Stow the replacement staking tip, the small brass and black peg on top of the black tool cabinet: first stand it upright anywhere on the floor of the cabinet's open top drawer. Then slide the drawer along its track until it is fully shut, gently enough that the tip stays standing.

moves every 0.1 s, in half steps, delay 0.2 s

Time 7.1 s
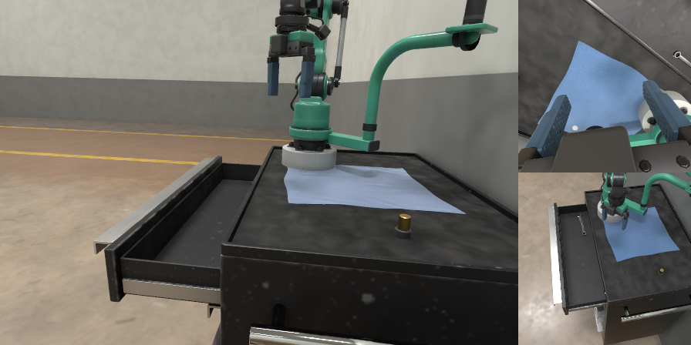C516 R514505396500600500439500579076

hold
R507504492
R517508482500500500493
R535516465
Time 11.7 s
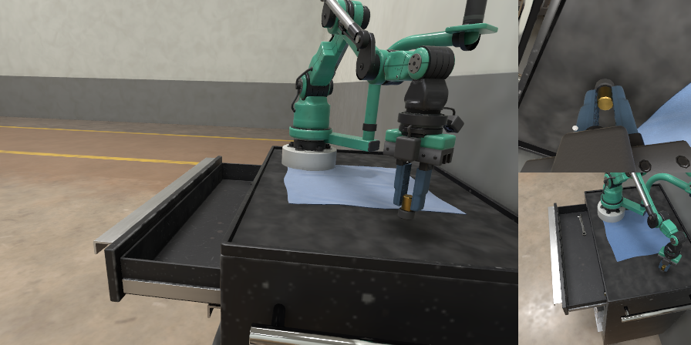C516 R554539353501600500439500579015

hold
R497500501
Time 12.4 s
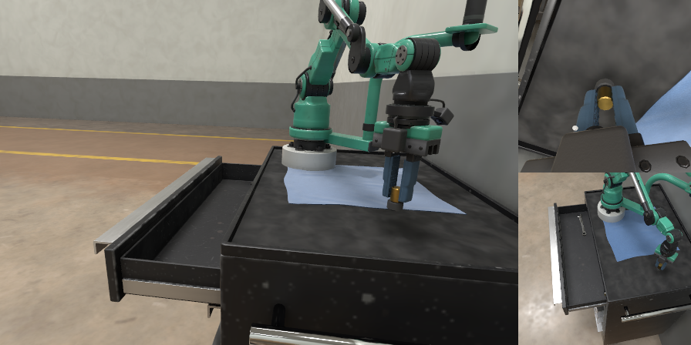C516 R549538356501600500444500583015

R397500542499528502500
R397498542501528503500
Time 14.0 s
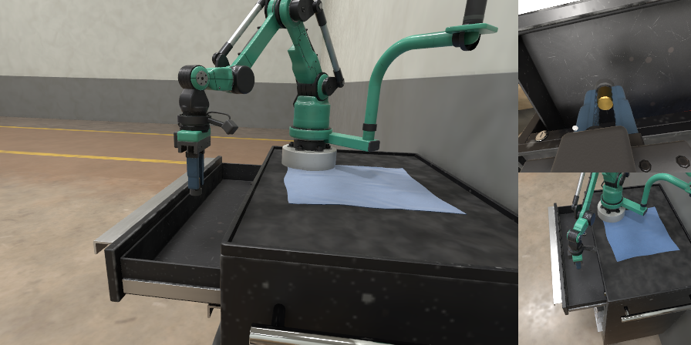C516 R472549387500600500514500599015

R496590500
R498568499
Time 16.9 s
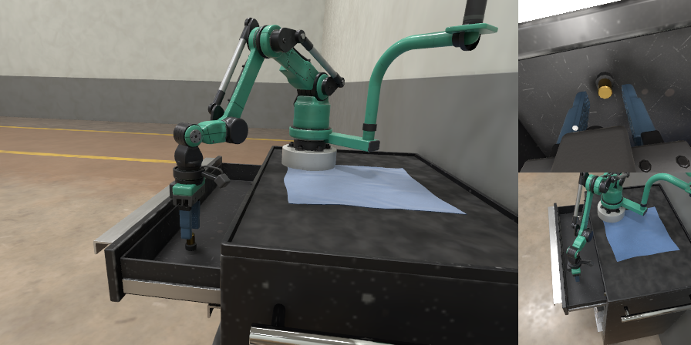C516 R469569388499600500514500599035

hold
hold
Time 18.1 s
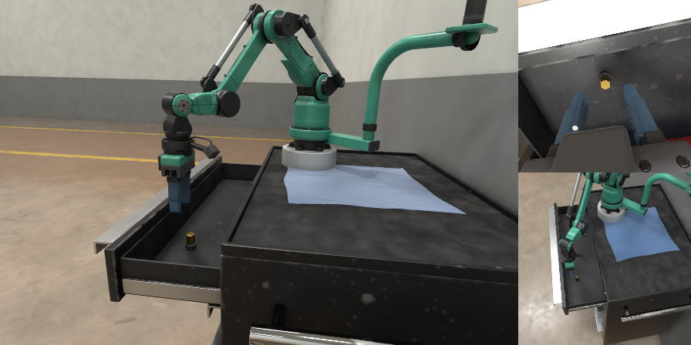C516 R463556390499600500513500599038

R410500544
R413506542
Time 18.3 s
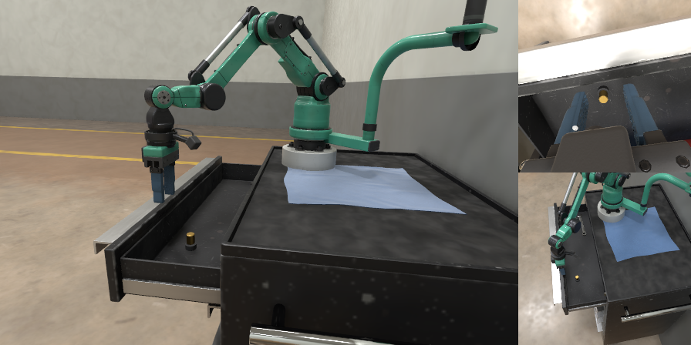C516 R454554394500600500513500599038

R441524529
R467540518
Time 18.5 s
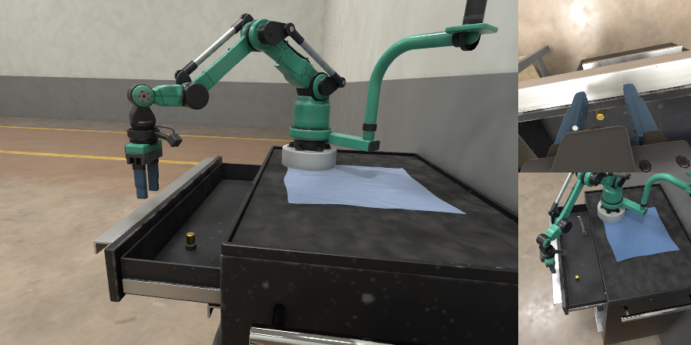C516 R445555399501600500514500599038

R491544509
R504538502
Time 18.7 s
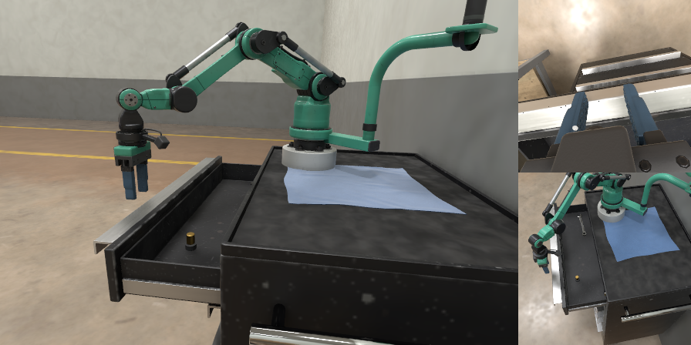C516 R439558401501600500514500599038

R505522498
hold
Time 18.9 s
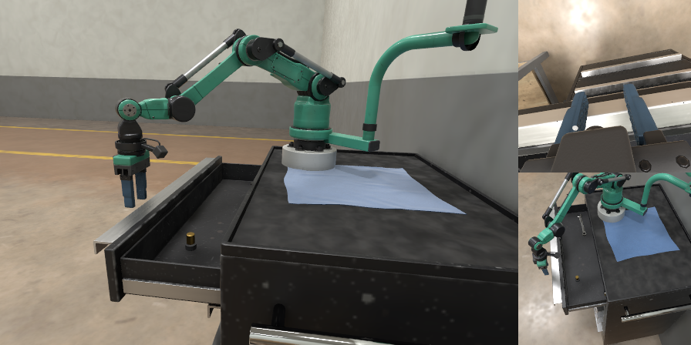C516 R439562402500600500513500599038

hold
hold
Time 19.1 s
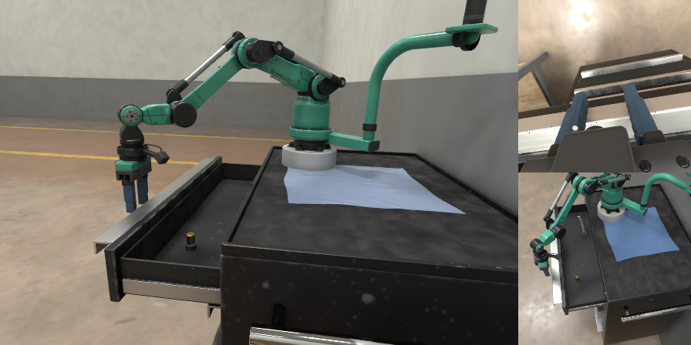C516 R439564402500600500514500599038

R510500499
R522500498
R534500496
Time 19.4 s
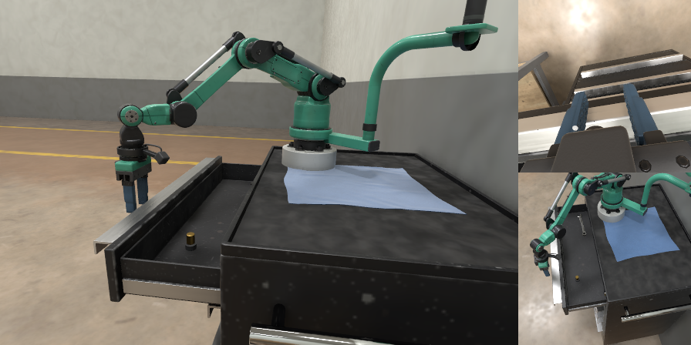C516 R439564402500600500514500599038

R543500496499498497500
R560500494
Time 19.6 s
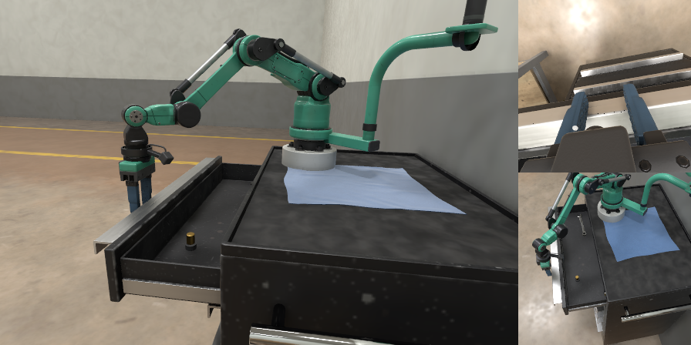C516 R442564402500600500513500599038

R571500491500500496500
R578500490
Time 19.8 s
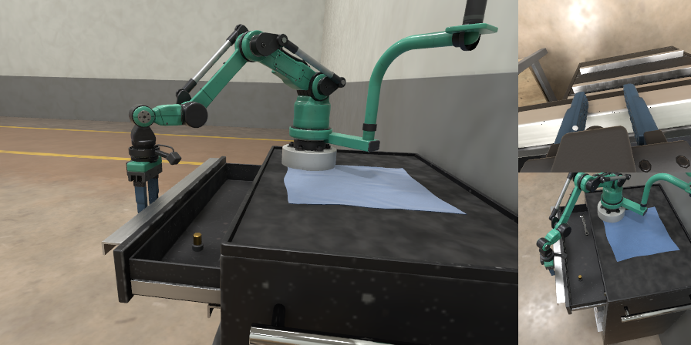C516 R447564401501600500513500599038

R580500491500500496500
R577500492
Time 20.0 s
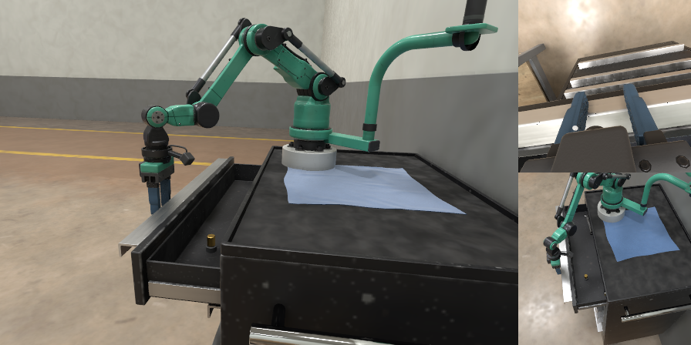C516 R454564400502600500513500599038

R576500491499500497500
R576500489500500496500
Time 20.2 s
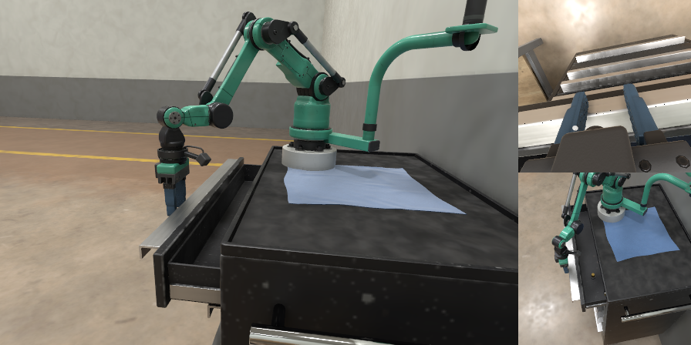C516 R462564399503600500513500599038

R571500491
R561500492499500497500
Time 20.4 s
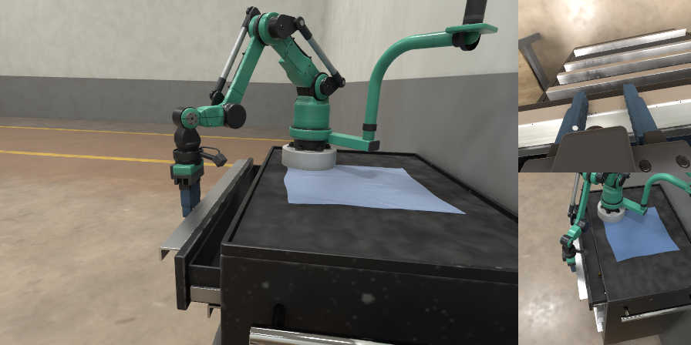C516 R470564398503600500513500599038

R549500495499500497500
R536500497
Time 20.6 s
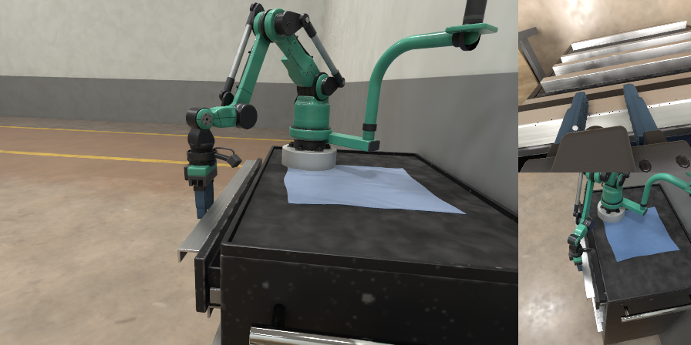C516 R477564397504600500513500599038

R527500497
R523500496
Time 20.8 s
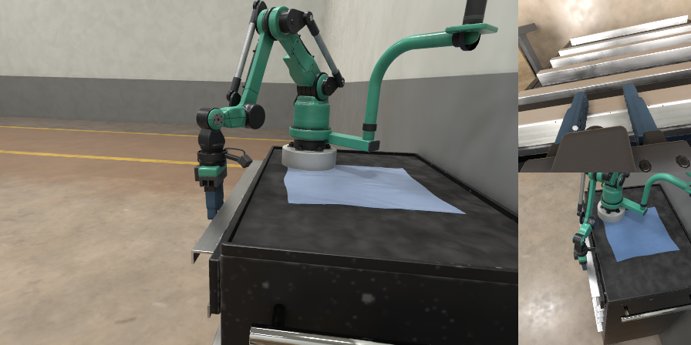C516 R482564396505600500513500599038

R517500498
R510500499
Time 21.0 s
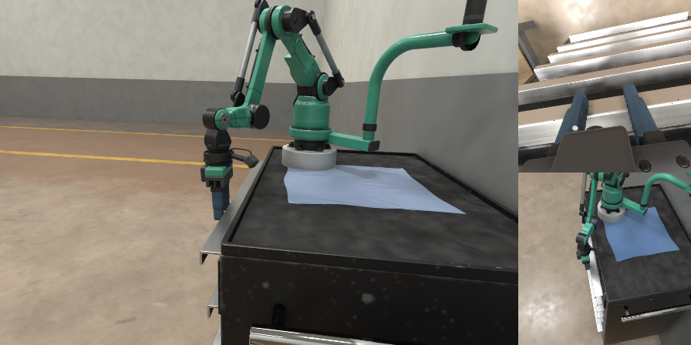C516 R484564396505600500513500599038

hold
hold
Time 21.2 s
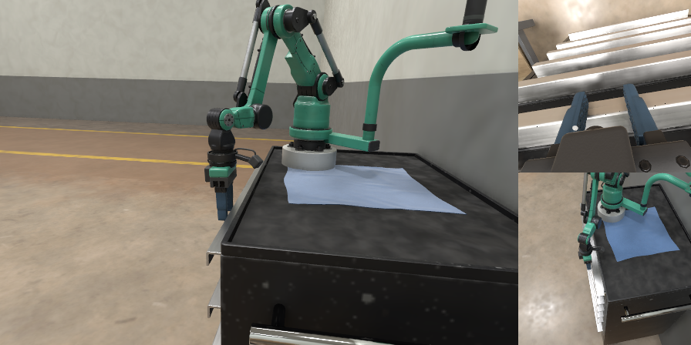C516 R486564396505600500513500599038

hold
R485494503
R470482504498500499513
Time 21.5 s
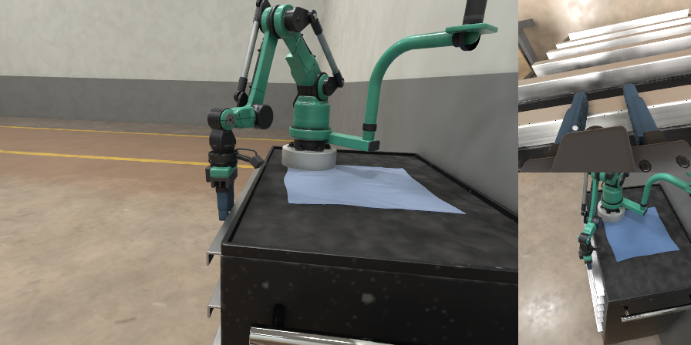C516 R486564396505600500513500599038

R459460505
R453438506500500500531
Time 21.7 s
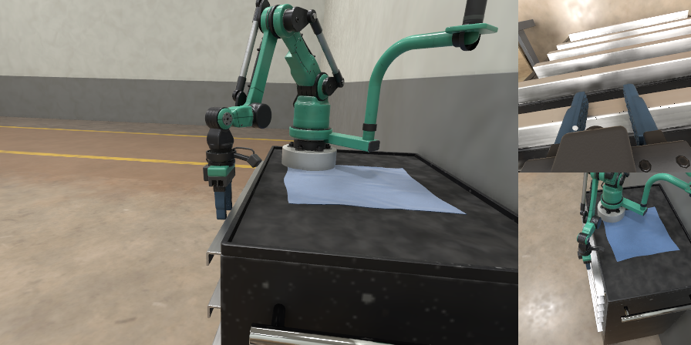C516 R484563396505600500513500599038

R458422506
R470420504500500500524
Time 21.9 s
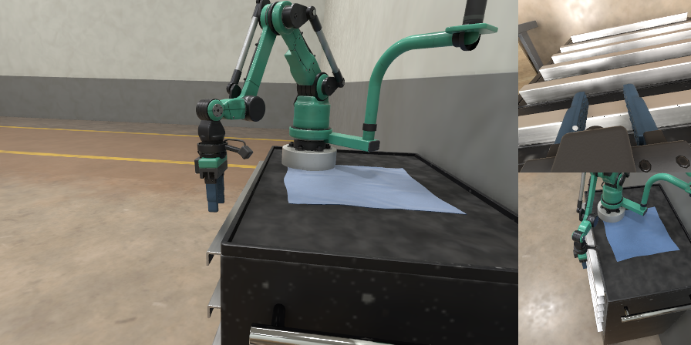C516 R480558397506600499513500599041

R483434502
R490456501
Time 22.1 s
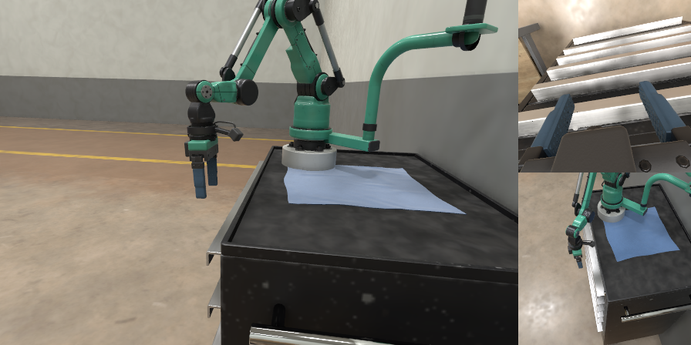C516 R476550397506600499513500599076

R493478501
R497492501
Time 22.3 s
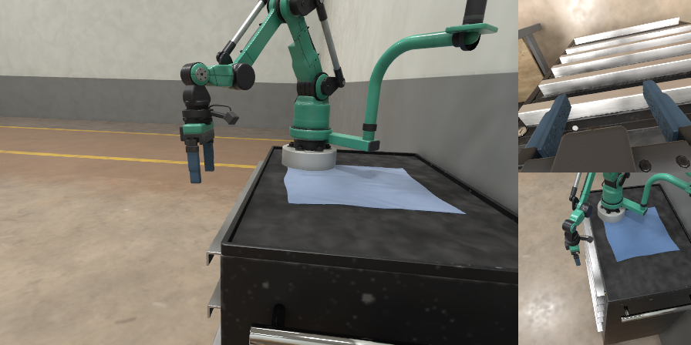C516 R474543398506600499513500599076

hold
hold
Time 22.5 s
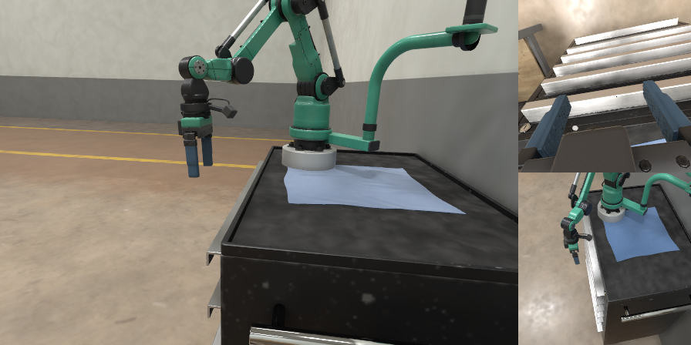C516 R473542398506600499513500599076

hold
hold
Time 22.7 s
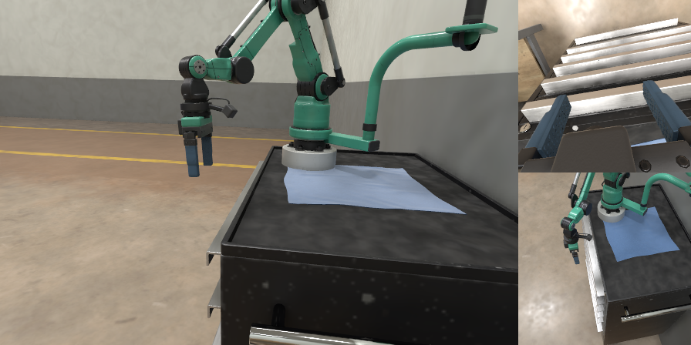C516 R474542398506600499513500599076

hold
hold
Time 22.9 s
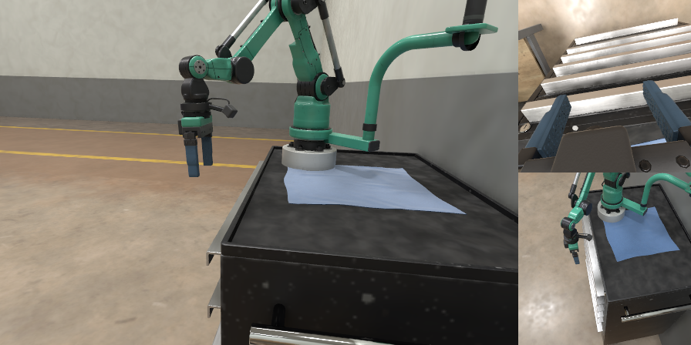C516 R474542398506600499513500599076

hold
hold
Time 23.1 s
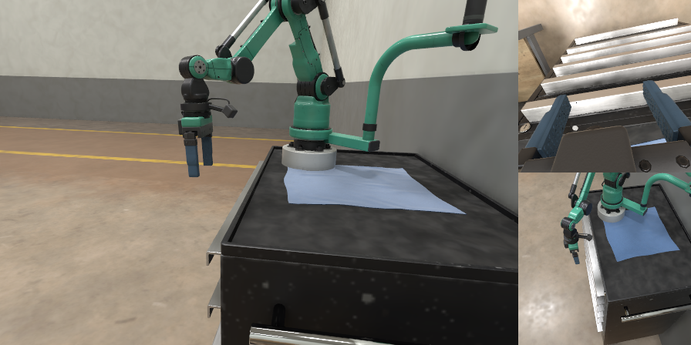C516 R474542398506600499513500599076

hold
hold
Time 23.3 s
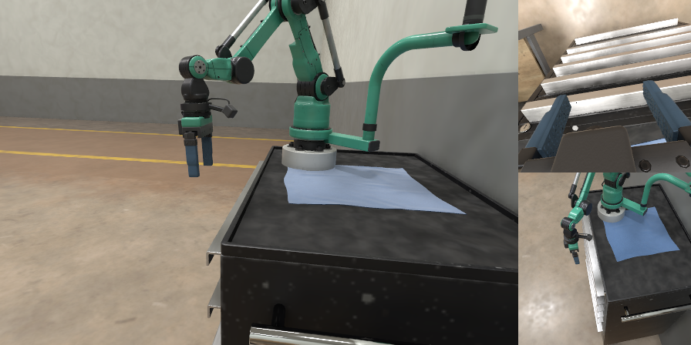C516 R474542398506600499513500599076

done
